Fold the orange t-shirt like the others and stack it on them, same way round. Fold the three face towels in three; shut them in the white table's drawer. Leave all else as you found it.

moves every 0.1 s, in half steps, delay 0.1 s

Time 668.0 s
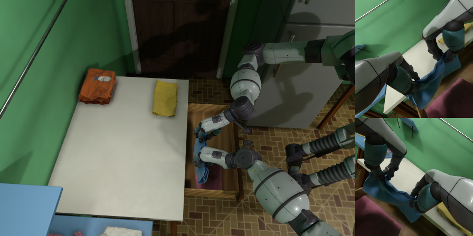C554 R535771418472596496405472486003t521544653i529567655m506567655e611739534 L531769386474596510591528469002t524459654i534438655m506435654e627705273

R496512499 L496512499501500502500
R493522498501500502500 L493522498
R491526498 L491526496501500502500
R491532498501500502500 L491532496501500502500
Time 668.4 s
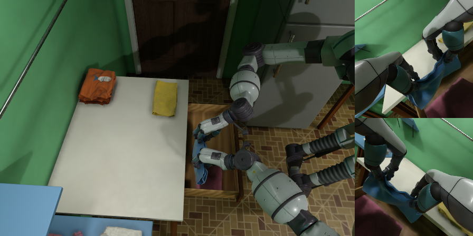C554 R534775418472596496405471486003t521544653i529567655m506567655e612741534 L529773385473596510591529469002t524459654i534438655m506435654e627707274

R491532498 L493532496
R493534498499500502500e505514497 L496536499
R497536497e506512498 L496534499501500502500
R498538501 L498536499
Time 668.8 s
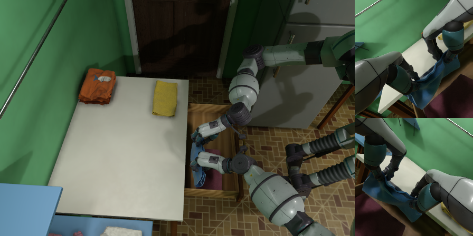C554 R533781417471596496405470486003t521544653i529567655m506567655e613743533 L528779385472596510590530469002t524459654i534438655m506435655e627710274

R500534500 L499534498
R504534499 L504534499
R508532498 L510534497
R516530498 L516530498
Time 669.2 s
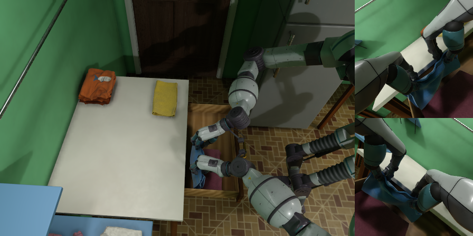C554 R533789417471595496405470486003t521544653i529567655m506567655e615746532 L528786385472595510590530469002t524459654i534438655m506435655e627713275

R522526498e509510502 L522526496e507506496
R527522499 L526520497
R529520499501500498500 L530518496499500498500
R530518496 L531518498
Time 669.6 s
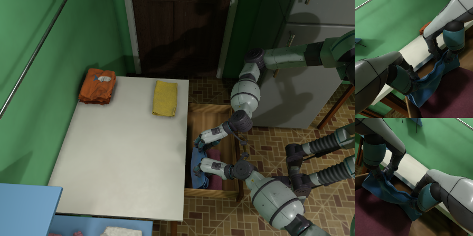C554 R538794417471595496405470486003t521544653i529567655m506567655e617749533 L533791384472595510590530470002t524459654i534438655m506435655e629715275

R530518496499500496500 L531520498499502496500
R529522499499500496500 L529520499499502496500
R527522499501500496500 L528520497499500496500
R528522497501500496500e508508500 L528522497499500496500
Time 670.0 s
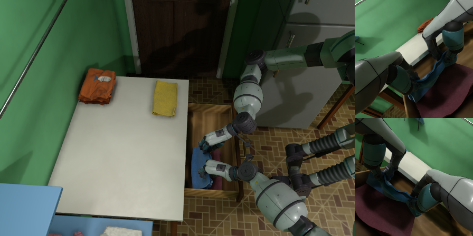C554 R545799416474596496405473486003t521544653i529567655m506567655e620753533 L540796384474596510591527469002t524459654i534438655m506435654e632717273

R526522495499500496500e506506500 L526522497498500494500
R526524497499500496500 L524522498
R524526498500500494500 L526526497501500496500
R524524498 L526526497501500496500
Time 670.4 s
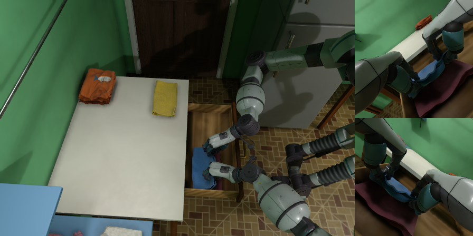C554 R550803416476597495404476487003t521544653i529567655m506567655e622754533 L545800383477597509592525469002t524459654i534438655m506435654e633718273

R524524498499500496500 L524524498498500494500
R522524498498500494500 L520524499498500494500
R518522499500500494500 L518522499500500494500e498498501
R514520498500500494500 L515520500500500494500
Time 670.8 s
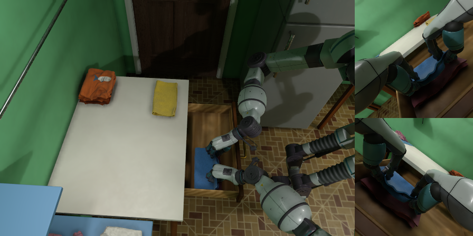C554 R555809415480598495403480487003t521543653i529567655m506567655e624758533 L550806383481598509593521469002t524459654i534438655m506436654e635719272

R510516497 L510514499
R504508499499500498500 L506508500499500496500
hold
hold
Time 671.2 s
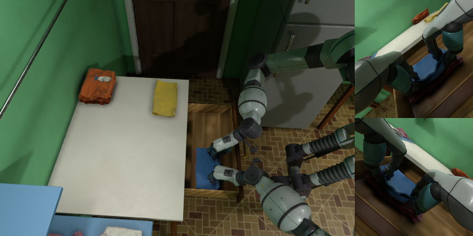C554 R556811415482598495403481487003t521543653i529567655m506567654e625759533 L552808383484598509593518469002t524459654i534438655m506436654e634719272

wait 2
Rt503524491i500484493m500493496 Lt501472490i494515493m500505496
R500498500t501507497i500500498m500505499 L500498500499502502500t499489495i496501498m500493499
R502496499t500489500i500520501m500512499e497492503 L500496500t499508498i498481500m500484500
R502494499t499482501i499522500m500517500 L502494499501500502500t500516499i500477500m500481500
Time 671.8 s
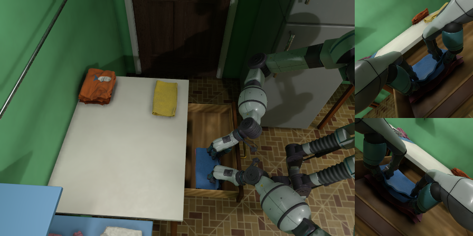C554 R556811415482598495403482487005t522543653i530568655m506569654e625759533 L552808383483598508593519469004t522458654i530435655m506433654e634719272

R502492499t500479501i500521500m500517501 L502494499t500519500i499478499m500483500
R502494499t500489500i500509499m500513501 L504494499t499511501i499486500m500488501
R502492499501500502500t500497500i500502500 L502492499i500494500
R502494499t500501500m500502500 L502492499501500502500t500500501i500498500
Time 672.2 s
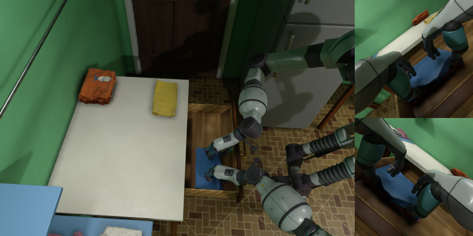C554 R557809415482598495403482487045t521524653i530592655m506588655e624757533 L552807382482598509593519469043t521475653i529411654m506412654e635718272

R502494499 L500494500
R502492499i500499500 L500494500
R502492499 L500492500
R500494500 L502492499
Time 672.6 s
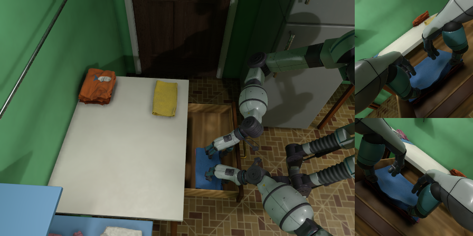C554 R557807415481598495403481487045t521525653i530591655m506591655e624757533 L552805382482598509593520469046t521475654i530409654m506409655e636718271

R500494500 L502492499
R500492500 L500494500
L500494500
R500496500
